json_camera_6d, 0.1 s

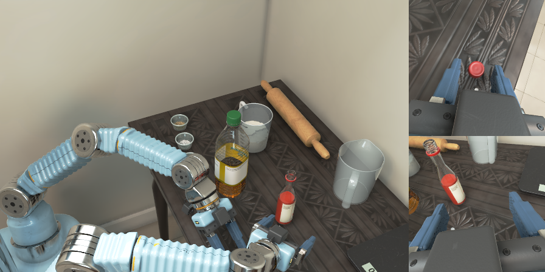R 197 222 1083, 53 -18 83, 81 39 -43, 94. L 68 283 1165, 46 89 8, -76 44 -47, 48. Camera 1792, 0 -74 -67
{"right": {"position": [0.197, 0.222, 1.083], "rotation": [0.248, -0.901, -0.356, 0.810, 0.395, -0.435], "gripper": 0.094}, "left": {"position": [0.068, 0.283, 1.165], "rotation": [0.455, -0.157, -0.877, -0.764, 0.437, -0.475], "gripper": 0.048}}

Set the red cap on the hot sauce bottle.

{"right": {"position": [0.197, 0.222, 1.083], "rotation": [0.248, -0.901, -0.356, 0.810, 0.395, -0.434], "gripper": 0.094}, "left": {"position": [0.077, 0.299, 1.167], "rotation": [0.454, -0.159, -0.877, -0.763, 0.438, -0.475], "gripper": 0.048}}
